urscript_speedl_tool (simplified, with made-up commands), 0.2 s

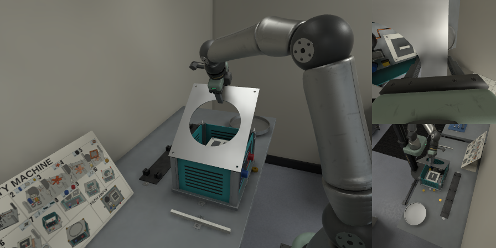R 130 309 890, 25 79 56, 33 -61 72, 67. Base. Camera 671, -2 44 90, 100 5 0

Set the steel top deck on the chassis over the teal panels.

speedl(in_tool([0.000, -0.008, 0.164, 0.58, 0.00, 0.05]), a=5)
rq_move(123)
set_base([0.000, 0.000, 0.00])
